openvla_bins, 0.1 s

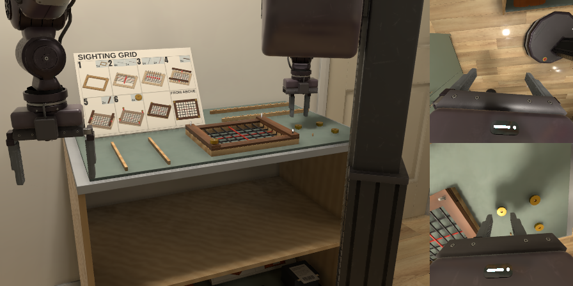R 294 -105 1525, 1 95 32, 99 -5 12, 39. L -281 55 772, 1 95 32, 98 -7 20, 110. Base. Camera 463, 0 -95 -32

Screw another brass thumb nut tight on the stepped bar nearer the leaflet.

129 137 131 128 128 129 91 128 128 128 128 128 128 255 128 128 128
